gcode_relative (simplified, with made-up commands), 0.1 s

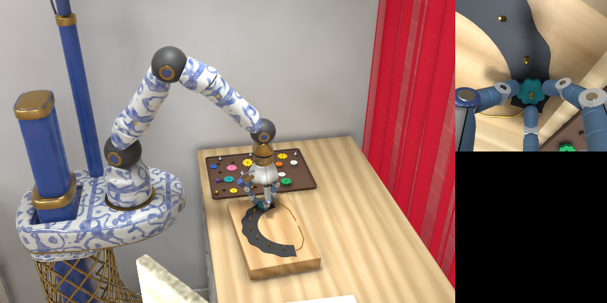R 474 -88 904, 1 1 -100, -6 100 1, 31, tips 0 -24 146, 20 12 146, -20 12 146. Base. Camera 245 -1366 1871, 8 85 -52, 99 -12 -4

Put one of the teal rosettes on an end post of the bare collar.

G91 G1 X0.0 Y0.0 Z0.0 A0.0 B0.0 C0.0 S38.8
